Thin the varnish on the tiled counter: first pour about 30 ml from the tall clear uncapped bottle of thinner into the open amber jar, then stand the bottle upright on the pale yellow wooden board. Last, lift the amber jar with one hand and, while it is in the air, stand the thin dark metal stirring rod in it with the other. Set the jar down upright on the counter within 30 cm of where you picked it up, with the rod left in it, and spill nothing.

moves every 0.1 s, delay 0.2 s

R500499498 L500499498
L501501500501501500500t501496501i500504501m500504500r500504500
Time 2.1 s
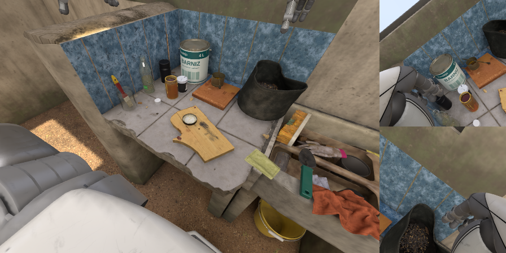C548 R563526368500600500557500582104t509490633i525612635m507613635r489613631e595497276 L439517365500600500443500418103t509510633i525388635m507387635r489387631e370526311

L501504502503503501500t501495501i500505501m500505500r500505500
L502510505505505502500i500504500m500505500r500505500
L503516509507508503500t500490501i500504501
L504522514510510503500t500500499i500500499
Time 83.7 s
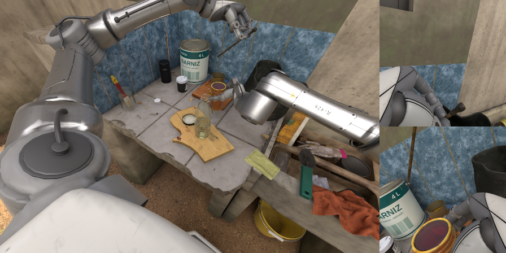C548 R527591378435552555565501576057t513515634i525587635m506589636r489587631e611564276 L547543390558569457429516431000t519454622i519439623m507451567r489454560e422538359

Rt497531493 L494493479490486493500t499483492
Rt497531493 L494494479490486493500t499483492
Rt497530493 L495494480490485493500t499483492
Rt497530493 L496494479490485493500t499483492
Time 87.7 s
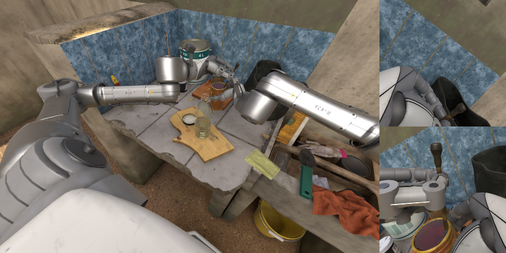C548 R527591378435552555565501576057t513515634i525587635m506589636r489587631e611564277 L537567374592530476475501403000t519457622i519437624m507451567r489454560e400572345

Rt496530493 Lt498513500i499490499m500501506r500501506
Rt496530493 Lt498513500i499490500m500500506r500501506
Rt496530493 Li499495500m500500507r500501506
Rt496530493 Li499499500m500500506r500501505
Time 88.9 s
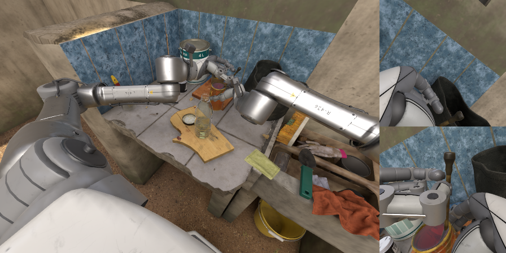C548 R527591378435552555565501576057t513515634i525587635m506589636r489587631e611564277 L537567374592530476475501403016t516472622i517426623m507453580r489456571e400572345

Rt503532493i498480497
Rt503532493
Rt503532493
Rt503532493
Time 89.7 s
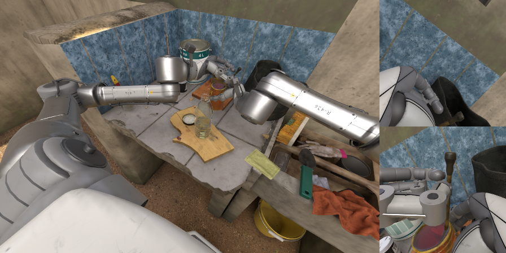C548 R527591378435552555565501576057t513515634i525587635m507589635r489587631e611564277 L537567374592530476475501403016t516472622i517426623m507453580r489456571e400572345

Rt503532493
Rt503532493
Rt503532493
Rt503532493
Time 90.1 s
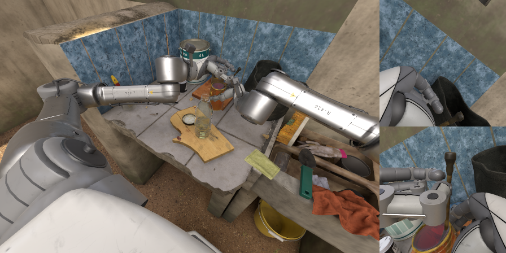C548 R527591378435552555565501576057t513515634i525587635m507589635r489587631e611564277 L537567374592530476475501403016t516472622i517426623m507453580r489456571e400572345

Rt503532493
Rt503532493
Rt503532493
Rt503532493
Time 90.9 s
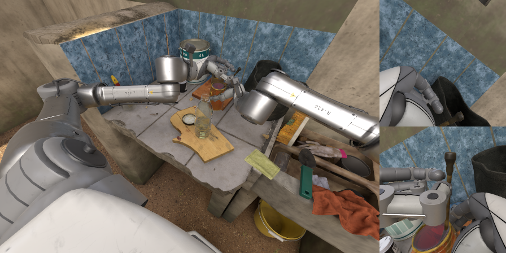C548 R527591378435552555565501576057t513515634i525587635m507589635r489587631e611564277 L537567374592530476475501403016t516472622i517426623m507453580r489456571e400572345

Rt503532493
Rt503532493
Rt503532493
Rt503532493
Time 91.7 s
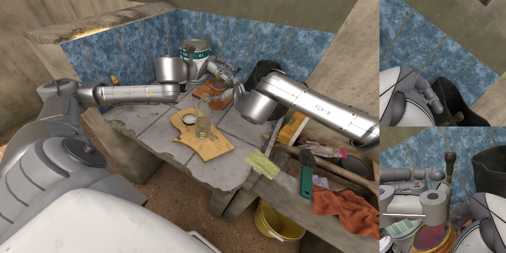C548 R527591378435552555565501576057t513515634i525587635m507589635r489587631e611564277 L537567374592530476475501403016t516472622i517426623m507453580r489456571e400572345

Rt503532493
Rt503532493
Rt503532493
Rt503532493
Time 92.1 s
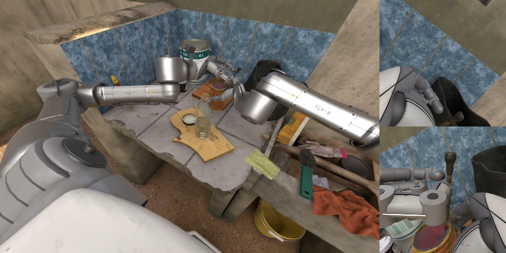C548 R527591378435552555565501576057t513515634i525587635m507589635r489587631e611564277 L537567374592530476475501403016t516472622i517426623m507453580r489456571e400572345

Rt503532493
Rt503532493
Rt503532493
Rt503532493
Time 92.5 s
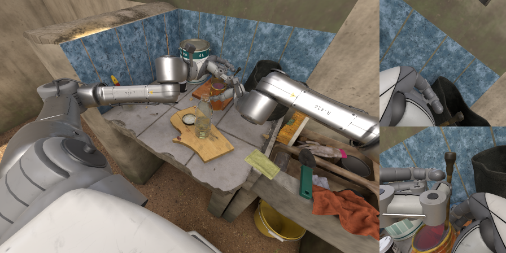C548 R527591378435552555565501576057t513515634i525587635m507589635r489587631e611564277 L537567374592530476475501403016t516472622i517426623m507453580r489456571e400572345

Rt503532493
Rt503532493
Rt503532493
Rt503532493
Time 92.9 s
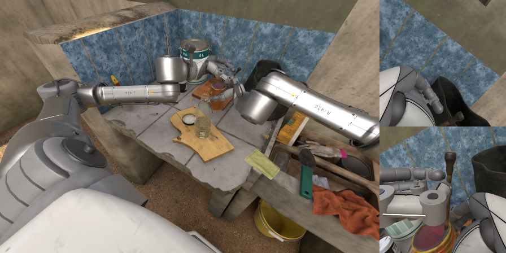C548 R527591378435552555565501576057t513515634i525587635m507589635r489587631e611564277 L537567374592530476475501403016t516472622i517426623m507453580r489456571e400572345

Rt503532493
Rt503532493
Rt503532493
Rt503532493
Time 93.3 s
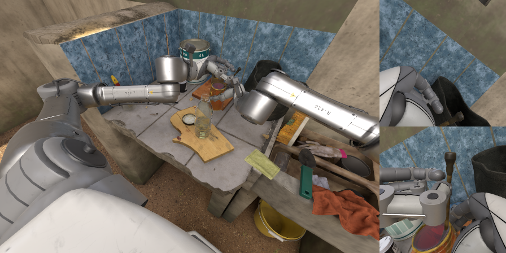C548 R527591378435552555565501576057t513515634i525587635m507589635r489587631e611564277 L537567374592530476475501403016t516472622i517426623m507453580r489456571e400572345

Rt503532493
Rt503532493
Rt503532493
Rt503532493
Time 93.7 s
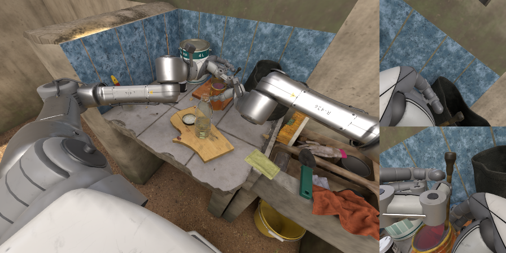C548 R527591378435552555565501576057t513515634i525587635m507589635r489587631e611564277 L537567374592530476475501403016t516472622i517426623m507453580r489456571e400572345

Rt503532493
Rt503532493
Rt503532493
Rt503532493
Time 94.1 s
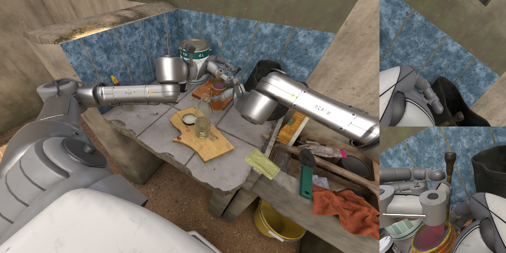C548 R527591378435552555565501576057t513515634i525587635m507589635r489587631e611564277 L537567374592530476475501403016t516472622i517426623m507453580r489456571e400572345

Rt503532493
Rt503532493
Rt503532493
Rt503532493
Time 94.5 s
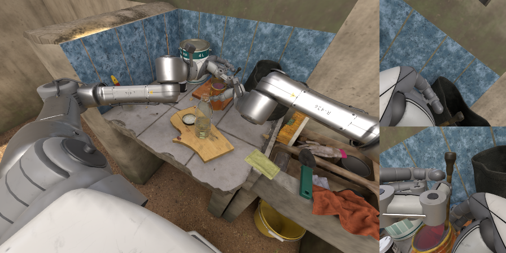C548 R527591378435552555565501576057t513515634i525587635m507589635r489587631e611564277 L537567374592530476475501403016t516472622i517426623m507453580r489456571e400572345

Rt503532493
Rt503532493
Rt503532493
Rt503532493
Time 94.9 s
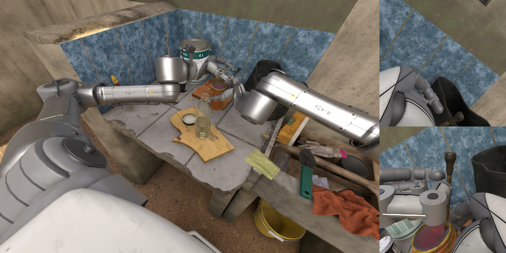C548 R527591378435552555565501576057t513515634i525587635m507589635r489587631e611564277 L537567374592530476475501403016t516472622i517426623m507453580r489456571e400572345

Rt503532493
Rt503532493
Rt503532493
Rt503532493
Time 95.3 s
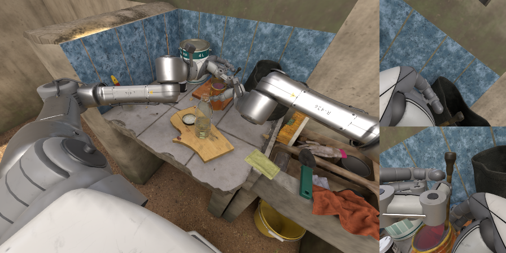C548 R527591378435552555565501576057t513515634i525587635m507589635r489587631e611564277 L537567374592530476475501403016t516472622i517426623m507453580r489456571e400572345

Rt503532493
Rt503532493
Rt503532493
Rt503532493
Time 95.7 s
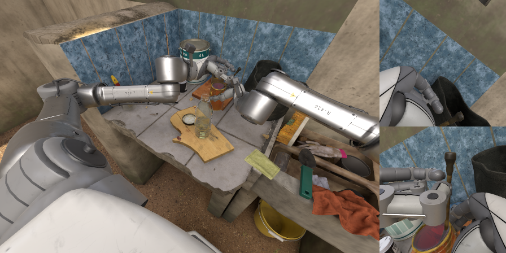C548 R527591378435552555565501576057t513515634i525587635m507589635r489587631e611564277 L537567374592530476475501403016t516472622i517426623m507453580r489456571e400572345

Rt503532493
Rt503532493
Rt503532493
Rt503532493
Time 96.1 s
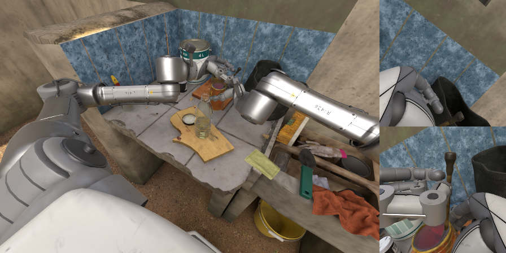C548 R527591378435552555565501576057t513515634i525587635m507589635r489587631e611564277 L537567374592530476475501403016t516472622i517426623m507453580r489456571e400572345

Rt503532493
Rt503532493
Rt503532493 Lt500502500i500498500
Rt503532493 L497498499t499506500i499495500
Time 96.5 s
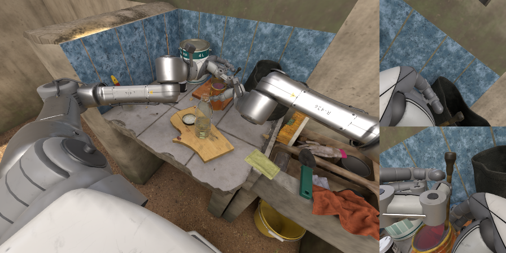C548 R527591378435552555565501576057t513515634i525587635m507589635r489587631e611564277 L537567374592530476475501403016t516472622i517426623m507453580r489456571e400572345

Rt503532493 L493498500t499508500i499492500
Rt503532493 L487497501
Rt503532493 L481496503
R500499498t503532493 L475494504
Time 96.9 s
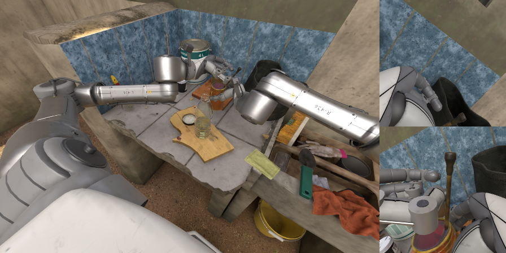C548 R527591378435552555565501576057t513515634i525587635m507589635r489587631e611564277 L535567374592530476475501403026t515479622i517419623m507453580r489456571e398571344

R500500498t503532493 L471492506t500501501i500499501
R501503498t503532493 L467488507t499505504i500496504
R501505498t503532493 L465483507t499505505i500494506
R501507498t503532493 L467479507
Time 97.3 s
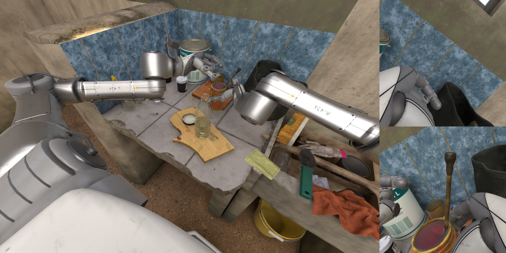C548 R527591378435552555565501576057t513515634i525587635m507589635r489587631e611564277 L526565376592530476475501403029t515481622i516417623m507453580r489456571e390564338

R500508497t503532493 L471479506t500502502
R500510498t503532493 L478483504
R500512498t503532493 L485487501
R501511498t503532493 L492493500t500501501
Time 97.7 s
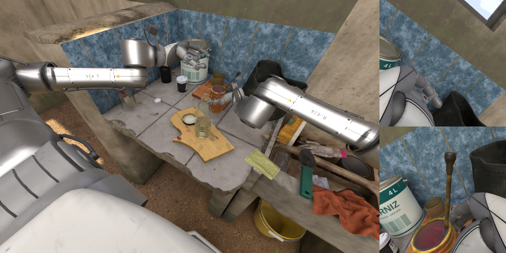C548 R527595378435552555565501576057t513515634i525587635m507589635r489587631e611567276 L512557381592530476475501403037t513486627i516411629m507453580r489456571e380548330

R501510498t503532493 L497497499
R500509498t503532493
R500507498t503532493
R500505498t503532493
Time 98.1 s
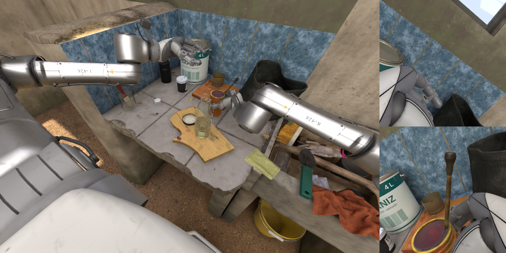C548 R527601378435552555565501576057t513515634i525587635m507589635r489587631e610570275 L509555381592530476475501403038t513487628i516411629m507453580r489456571e378543327

R501504498t503532493
R501503498t503532493
R501501498t503532493
R500500499t503532493
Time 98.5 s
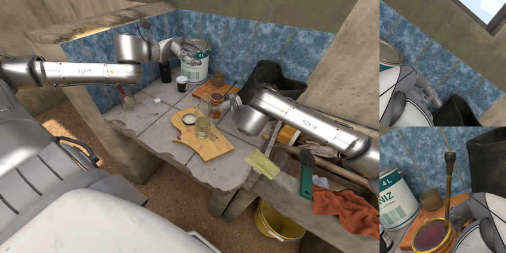C548 R527604378435552555565501576057t513515634i525587635m507589635r489587631e610573275 L509555381592530476475501403038t513487628i516411629m507453580r489456571e378543327

Rt503532493
Rt503532493
Rt503532493
R501498498t503532493
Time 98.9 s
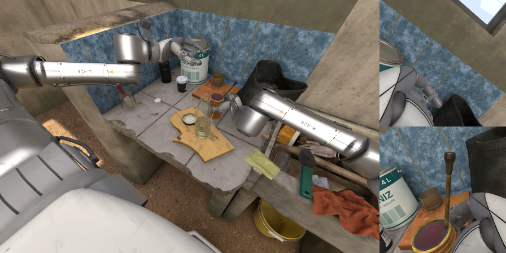C548 R527605378435552555565501576057t513515634i525587635m507589635r489587631e610573275 L509555381592530476475501403038t513487628i516411629m507453580r489456571e378543327

Rt503532493
R500499498t503532493
R500499498t502523497i499487499m500494499r500499500
Rt499504501i499501501m500504500r500507500
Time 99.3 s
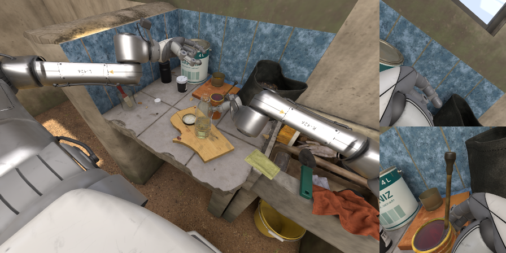C548 R527605378435552555565501576057t513515634i525587635m507589635r489587631e610573275 L509555381592530476475501403038t513487628i516411629m507453580r489456571e378543327

Rt498489500i500512500m500511500r500510500
Rt498486500i500513500m500511500r500512500
Rt498486499i500511499
Rt499494499i500504499
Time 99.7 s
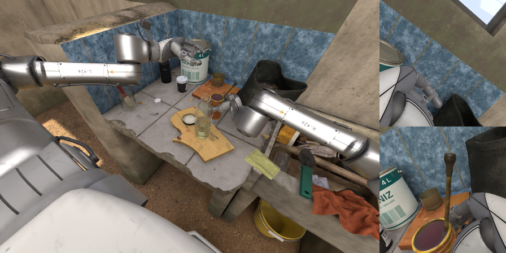C548 R527604378435552555565501576070t512509634i525595636m507597636r489596632e610573275 L509555381592530476475501403038t513487628i516411629m507453580r489456571e378543327

Rt500499500i500500499
Rt500499500i500501500m500502500r500503500
R503497496t499496500i500505501m500506500r500506500
R507494493
